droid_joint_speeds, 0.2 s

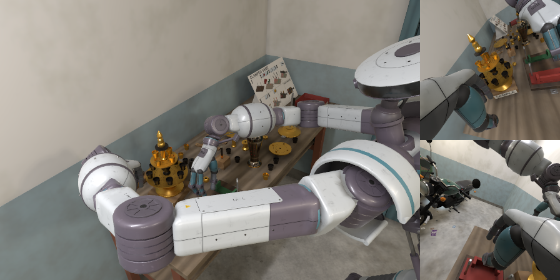R joints 96 11 -77 90 101 -62 -25, 573 282 180, -24 11 -96, -14 98 15, 36, tips 21 29 154, 30 86 155, 5 86 155. L joints -43 111 54 84 129 -51 -53, 745 501 202, -1 0 -100, -64 76 0, 43, tips 21 -26 153, 30 -89 155, 5 -90 155. Torso joints 461. Base. Camera -140 765 983, 67 -49 -56, -62 -78 -7

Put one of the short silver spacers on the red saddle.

[0.22, 0.52, -0.17, 0.86, -0.53, 0.22, 1.10, 0.69, 0.000, 0.000, 0.000, 0.000, 0.000, 0.000, 0.000, 0.000, 0.000, 0.01, 0.00, 0.01, -0.02, 0.02, -0.02, -0.02, 0.64, 0.000, 0.000, 0.000, 0.000, 0.000, 0.000, 0.000, 0.000, 0.000, -0.009, 0.000, 0.000, 0.00]
